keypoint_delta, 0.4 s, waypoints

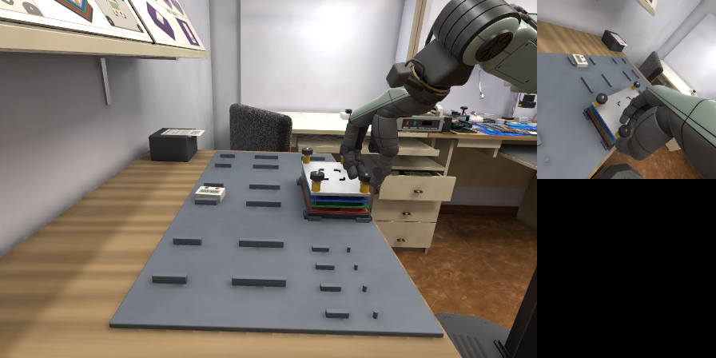R 181 183 522, 0 100 0, -40 0 92, 28, tips 19 32 148, 31 79 149, 8 79 149, -13 48 80. Base. Camera 281, 1 36 93, 100 -3 0

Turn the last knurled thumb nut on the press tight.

R501501501515499517485499483t500500500i501500500m500500500r500500499 B500500500
